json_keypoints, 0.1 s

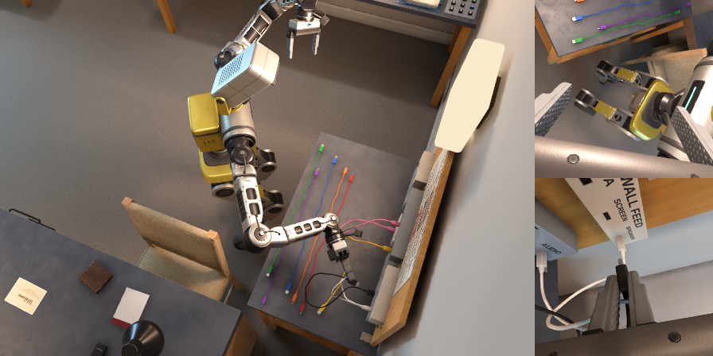R 353 -675 224, 16 -98 -7, -6 -8 100, 11. L 337 130 465, -20 -53 -82, -84 -34 43, 110. Base. Camera 133 -1011 1823, 0 43 -90, 98 -15 -8
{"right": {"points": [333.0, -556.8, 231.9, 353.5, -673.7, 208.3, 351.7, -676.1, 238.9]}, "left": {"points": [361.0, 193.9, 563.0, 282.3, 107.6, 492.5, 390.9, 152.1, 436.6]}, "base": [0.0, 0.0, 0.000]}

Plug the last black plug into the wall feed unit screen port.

{"right": {"points": [346.0, -576.6, 219.4, 375.9, -692.8, 209.2, 375.7, -692.8, 229.2]}, "left": {"points": [361.2, 193.9, 562.9, 282.5, 107.6, 492.4, 391.1, 152.1, 436.5]}, "base": [0.1, -0.1, 0.000]}
